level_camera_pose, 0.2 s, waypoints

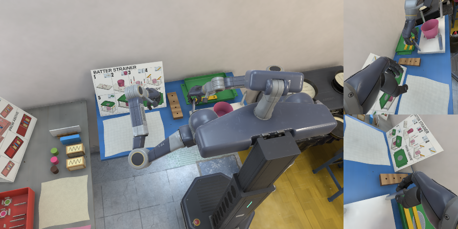R 159 1302 979, 0 100 0, -89 0 45, 9, tips 15 34 124, 23 56 125, 6 60 125, -10 43 56, -22 42 51. L -71 1189 872, 0 100 0, -60 0 -80, 36, tips 15 -21 124, 21 -72 125, 4 -72 125, -12 -73 122, -28 -75 109. Base. Camera 1442, 2 83 56, 100 -2 0
R540826495500600500411500545009t500500500i500500500m500500500r500500500l500500500 L482797468500600500440500420036t500500500i500500500m500500500r500500500l500500500 B500500500

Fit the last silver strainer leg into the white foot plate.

R540827495500600500411500545000t501517494i499494497m500490495
